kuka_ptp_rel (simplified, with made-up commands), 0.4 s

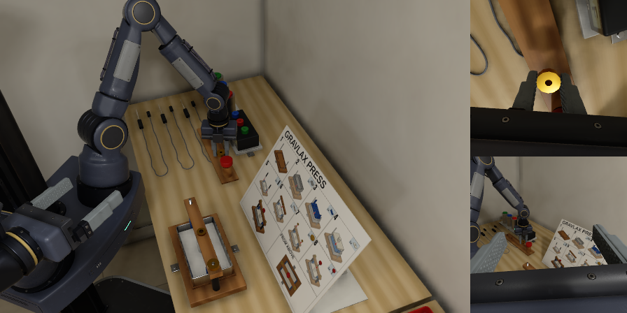R joints -16 -6 -33 102 62 94 66, 357 -174 497, 14 99 -7, 97 -13 19, 110. L joints 62 21 24 116 -41 38 97, 307 438 58, -1 -1 -100, 96 27 -1, 28. Torso joints 579. Base. Camera 774 -526 993, -30 68 -67, 93 36 -5

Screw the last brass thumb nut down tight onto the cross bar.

R: PTP_REL {A1 0.02, A2 0.00, A3 -0.04, A4 0.01, A5 0.00, A6 0.05, A7 -0.04}
L: PTP_REL {A1 -0.86, A2 -6.87, A3 -0.44, A4 2.89, A5 2.37, A6 1.55, A7 3.99}
L: GRIP(1.3)
